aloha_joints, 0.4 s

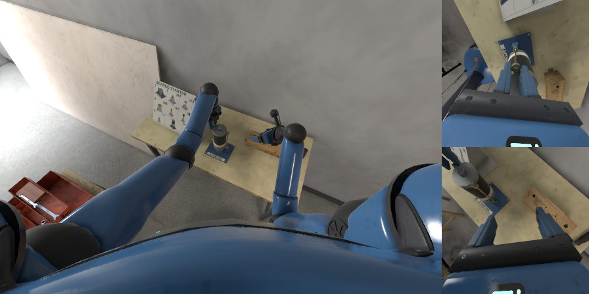R joints 12 2 124 20 -94 151, 524 -233 292, 56 22 -80, 40 -92 2, 80. L joints -21 45 54 0 -100 -125, 645 2 241, 0 0 -100, 56 -83 0, 20. Torso joints 832. Base. Camera 97 -5 922, 51 -4 -86, -7 -100 0
[-0.361, 0.792, 0.947, -0.001, -1.738, -2.187, 0.22, 0.209, 0.029, 2.169, 0.342, -1.634, 2.634, 0.85, 0.832, 0.000, 0.000, 0.000]

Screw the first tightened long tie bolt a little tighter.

[-0.360, 0.786, 1.050, -0.004, -1.825, -2.189, 0.45, 0.209, 0.028, 2.171, 0.342, -1.635, 2.634, 0.85, 0.832, 0.000, 0.000, 0.000]
